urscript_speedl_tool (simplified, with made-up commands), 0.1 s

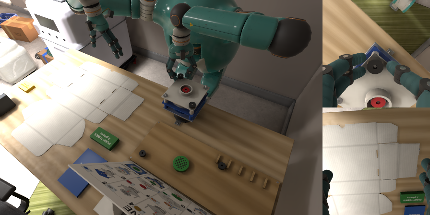R -262 449 709, 0 100 0, 83 0 -56, 126, tips 0 -75 146, 12 74 147, -12 74 147. L 44 517 602, 0 100 0, 100 0 8, 30, tips 0 24 146, 12 -23 146, -12 -23 147. Base. Camera 1406, -5 77 64, 100 7 0

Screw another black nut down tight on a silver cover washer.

right: speedl(in_tool([0.000, 0.000, 0.000, 0.00, 0.00, 0.00]), a=5)
right: rq_move(0)
right: set_thumb([0.000, 0.000, 0.000])
right: set_index([0.000, 0.000, 0.000])
right: set_middle([0.000, 0.000, 0.000])
left: speedl(in_tool([0.001, -0.004, 0.001, -0.01, -0.01, -2.06]), a=5)
left: rq_move(194)
left: set_thumb([0.000, 0.000, 0.000])
left: set_index([0.000, 0.000, 0.000])
left: set_middle([0.000, 0.000, 0.000])
set_base([0.000, 0.000, 0.00])
